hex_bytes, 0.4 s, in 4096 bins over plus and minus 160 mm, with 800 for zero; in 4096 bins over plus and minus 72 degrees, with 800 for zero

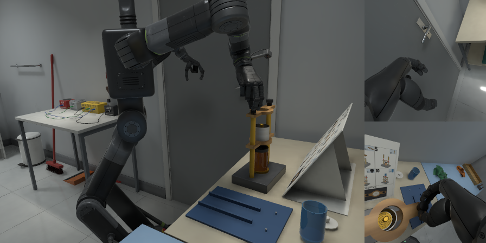R 238 194 868, 1 100 0, 13 0 -99, 21, tips 14 28 124, 24 64 125, 7 64 125, -10 43 55, -22 42 51. L 64 159 1541, 0 100 0, -97 0 -24, 70, tips 15 -4 124, 24 -89 126, 6 -90 126, -10 -40 66, -22 -39 59. Base. Camera 503, -1 27 96, 100 5 0

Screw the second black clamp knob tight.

8077FF7FA7FF8095E4B9C7E378781080D8648107FF8638128008008008008008007F97FC80480080080043F800800800800800800800800800800800800800800800800800800
